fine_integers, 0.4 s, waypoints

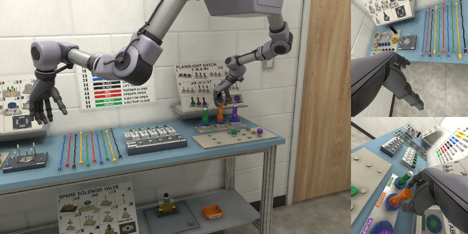R 348 -475 1007, 0 -2 -100, 68 74 -1, 23, tips 15 20 124, 23 73 126, 5 44 74, -11 40 66, -27 38 59. L 491 451 1140, -37 -5 -93, -93 -7 37, 96, tips 15 12 123, 26 -105 124, 5 -106 125, -16 -106 122, -40 -102 103. Base. Camera -441 945 1402, 60 -75 -28, -79 -62 -3
34811,-47525,100712,11406,29191,-228,2281,1465,2043,12422,2279,7275,12575,500,4374,7432,-1127,3963,6566,-2704,3756,5937,49142,45056,114013,20827,-19175,-3498,9600,1502,1198,12309,2592,-10543,12444,500,-10620,12530,-1612,-10634,12168,-3972,-10203,10318,0,0,0

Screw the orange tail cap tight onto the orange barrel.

35029,-46998,100886,-1804,31331,83,2284,1468,1971,12424,2230,7259,12571,500,4375,7443,-1153,3961,6576,-2727,3751,5945,49161,45109,114040,20829,-19173,-3488,9600,1501,1198,12309,2592,-10543,12443,500,-10620,12530,-1612,-10634,12168,-3972,-10203,10318,-5,12,2
